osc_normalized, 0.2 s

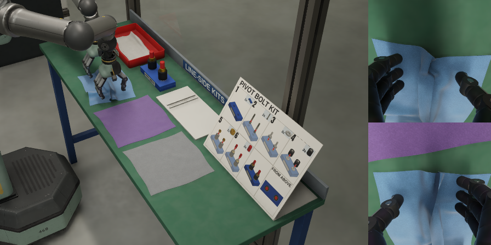R 427 -334 37, -1 0 -100, -99 13 1, 80, tips 0 -50 145, 23 48 147, 0 48 146, -23 47 147. L 445 -160 37, -1 0 -100, 99 -11 -1, 79, tips 0 49 145, 23 -48 147, 0 -48 147, -23 -48 147. Base. Camera -166 -1887 1224, 40 65 -64, 85 -52 0

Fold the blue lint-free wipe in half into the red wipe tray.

[-0.012, 0.011, -0.048, -0.002, -0.003, -0.043, -0.27, 0.000, 0.000, 0.000, 0.000, 0.000, 0.000, 0.000, 0.000, 0.000, 0.000, 0.000, 0.000, 0.015, 0.009, -0.045, 0.000, -0.002, -0.042, -0.27, 0.000, 0.000, 0.000, 0.000, 0.000, 0.000, 0.000, 0.000, 0.000, 0.000, 0.000, 0.000, 0.000, 0.000, 0.000]
